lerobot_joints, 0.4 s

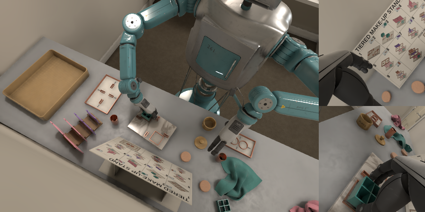R joints 83 31 -104 71 124 -50 -74, 507 -124 50, 0 -1 -100, -8 100 -1, 45, tips 15 16 124, 24 76 125, 6 76 125. L joints 120 56 -105 120 69 -72 69, 497 225 299, 0 0 -100, -100 0 0, 96, tips 15 12 123, 23 -106 124, 6 -106 125. Torso joints 330. Base. Camera 835 148 1009, -37 -24 -90, -63 78 6
{"right_j1.pos": 82.7, "right_j2.pos": 31.3, "right_j3.pos": -103.8, "right_j4.pos": 70.6, "right_j5.pos": 124.1, "right_j6.pos": -49.8, "right_j7.pos": -74.2, "right_grip.pos": 47, "right_thumb_x.pos": 15.2, "right_thumb_y.pos": 15.8, "right_thumb_z.pos": 124.5, "right_index_x.pos": 23.5, "right_index_y.pos": 75.7, "right_index_z.pos": 125.4, "right_middle_x.pos": 6.5, "right_middle_y.pos": 75.8, "right_middle_z.pos": 125.1, "left_j1.pos": 119.6, "left_j2.pos": 55.6, "left_j3.pos": -104.8, "left_j4.pos": 120.1, "left_j5.pos": 69.5, "left_j6.pos": -71.9, "left_j7.pos": 68.8, "left_grip.pos": 100, "left_thumb_x.pos": 15.2, "left_thumb_y.pos": 12.0, "left_thumb_z.pos": 123.1, "left_index_x.pos": 23.3, "left_index_y.pos": -105.6, "left_index_z.pos": 124.3, "left_middle_x.pos": 6.0, "left_middle_y.pos": -106.2, "left_middle_z.pos": 125.3, "t1.pos": 329.5, "forward.pos": 0.0, "left.pos": 0.0, "turn_left.pos": 0.0}

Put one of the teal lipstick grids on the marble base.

{"right_j1.pos": 81.1, "right_j2.pos": 30.7, "right_j3.pos": -103.3, "right_j4.pos": 69.1, "right_j5.pos": 123.9, "right_j6.pos": -49.5, "right_j7.pos": -75.4, "right_grip.pos": 32, "right_thumb_x.pos": 16.3, "right_thumb_y.pos": 31.8, "right_thumb_z.pos": 122.5, "right_index_x.pos": 22.6, "right_index_y.pos": 67.3, "right_index_z.pos": 124.2, "right_middle_x.pos": 6.3, "right_middle_y.pos": 67.3, "right_middle_z.pos": 123.1, "left_j1.pos": 119.6, "left_j2.pos": 55.6, "left_j3.pos": -104.8, "left_j4.pos": 120.1, "left_j5.pos": 69.5, "left_j6.pos": -71.9, "left_j7.pos": 68.8, "left_grip.pos": 100, "left_thumb_x.pos": 15.2, "left_thumb_y.pos": 12.0, "left_thumb_z.pos": 123.1, "left_index_x.pos": 23.3, "left_index_y.pos": -105.5, "left_index_z.pos": 124.3, "left_middle_x.pos": 6.0, "left_middle_y.pos": -106.2, "left_middle_z.pos": 125.3, "t1.pos": 329.5, "forward.pos": 0.0, "left.pos": 0.0, "turn_left.pos": 0.0}
